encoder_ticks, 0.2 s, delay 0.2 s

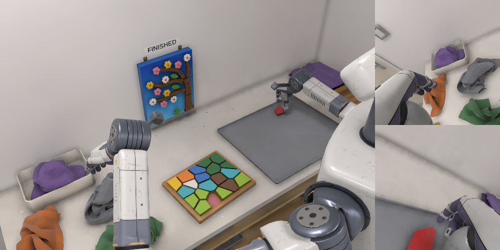R joints 9 45 12 77 25 -63 27, 513 -634 44, 0 0 -100, 74 -67 0, 41, tips 15 8 124, 15 85 125, 7 43 74, -10 40 66, -22 39 59. L joints 66 53 -40 110 59 -97 40, 564 284 358, 0 0 -100, -100 0 0, 96, tips 15 12 123, 21 -106 124, 4 -106 125, -12 -107 122, -28 -104 102. Torso joints 748. Base. Camera 13 650 1028, 49 -59 -63, -79 -61 -5
2147,2559,2179,2922,2335,1326,2358,41,15,8,124,15,85,125,7,43,74,-10,40,66,-22,39,59,2803,2655,1597,3303,2720,948,2501,96,15,12,123,21,-106,124,4,-106,125,-12,-107,122,-28,-104,102,748,0,0,2048

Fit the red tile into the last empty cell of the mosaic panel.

2147,2545,2167,2889,2326,1366,2346,41,15,9,124,15,85,125,7,43,74,-10,40,66,-21,39,59,2803,2655,1597,3303,2720,948,2501,96,15,12,123,21,-106,124,4,-106,125,-12,-107,122,-28,-104,102,748,0,0,2048
